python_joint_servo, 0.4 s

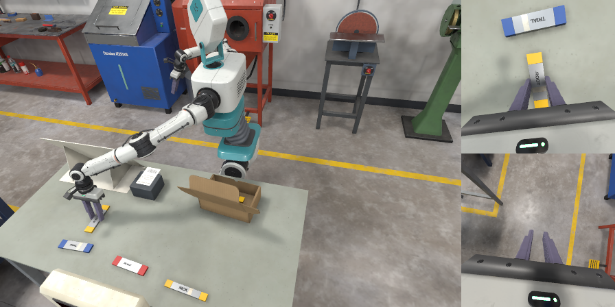R joints 78 65 -76 124 -111 83 58, 467 -271 951, 37 0 -93, 0 -100 -1, 26. L joints 83 60 -109 43 -84 68 76, 480 658 814, 0 17 -98, 100 2 0, 38. Torso joints 366. Base. Camera -394 1228 1869, 24 -71 -67, -96 -26 -7
right.servo_j([1.364, 1.138, -1.330, 2.160, -1.933, 1.456, 1.020])
right.gripper.move(0.026)
left.servo_j([1.447, 1.048, -1.900, 0.748, -1.462, 1.183, 1.318])
left.gripper.move(0.038)
torso.move(0.366)
base.move(0.000, 0.000, 0.000)

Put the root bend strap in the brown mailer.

right.servo_j([1.364, 1.142, -1.329, 2.163, -1.932, 1.454, 1.019])
left.servo_j([1.514, 1.091, -1.902, 0.826, -1.507, 1.221, 1.347])
left.gripper.move(0.028)
base.move(0.000, 0.000, -0.001)
